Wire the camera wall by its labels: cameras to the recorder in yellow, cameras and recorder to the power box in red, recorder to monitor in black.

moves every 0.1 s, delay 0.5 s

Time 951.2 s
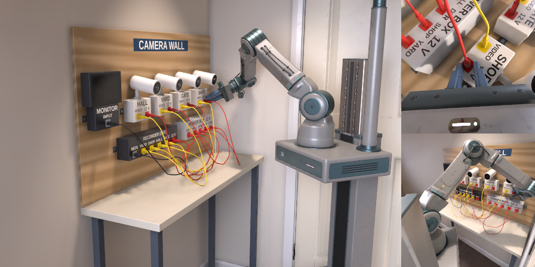C512 R511566788411546491469428438020e560497716

R544488484e515483492
R545489478500499500515e516481489
R544490475e518480488
R544489474
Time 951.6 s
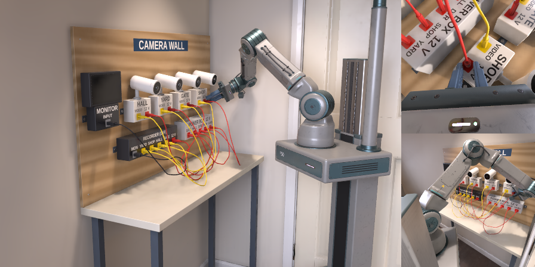C512 R513566788412546491469428438020e561496716

R544489473
R543490473
R538491476
R531493482
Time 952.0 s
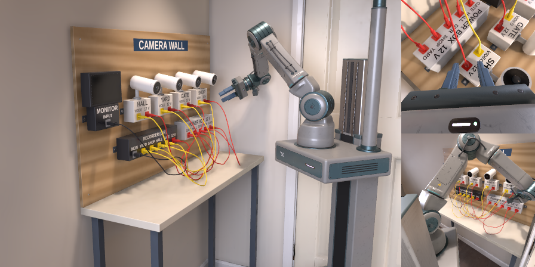C512 R533562779411546491469428437035e568488712

R517496490
hold
R500500499
R500500500
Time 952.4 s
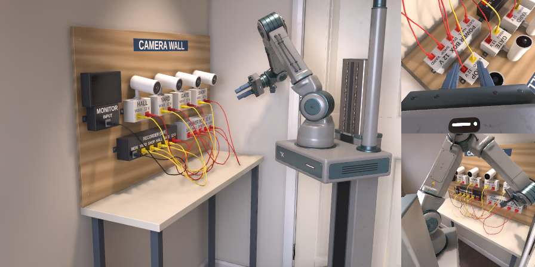C512 R551557768411546491469428437035e578479706

R498500501500501501482
R486504508501503502500
R473507515502505504500
R464510520503507505500e480513507
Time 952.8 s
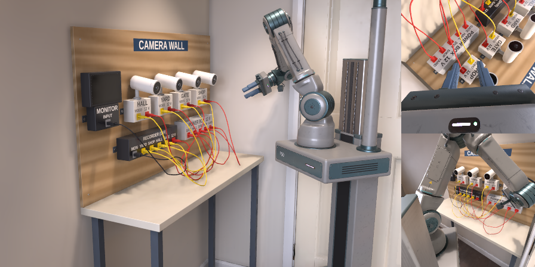C512 R555557766412546491469428437035e581477705

R460511523503509506500e478515507
R458511524504509507500e478516506
R458510524504509508500
R459511522503508506500
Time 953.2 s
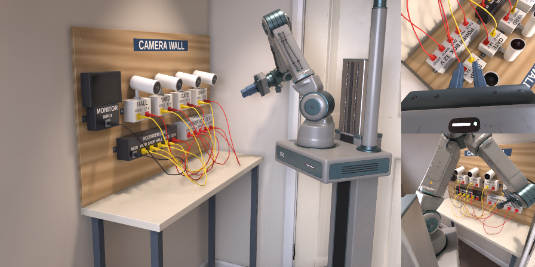C512 R549558769410543495469428438017e578479706

R460511520502506504500
R466509514
R475507507
R486504502
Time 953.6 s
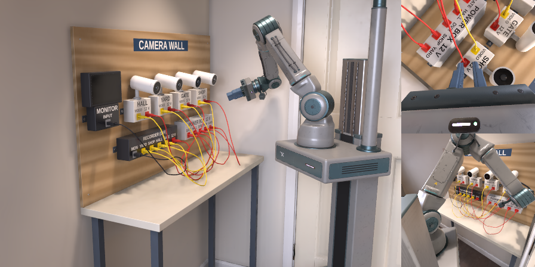C512 R532562779406534508469428438017e569486709

R495501501500501501500
hold
hold
hold
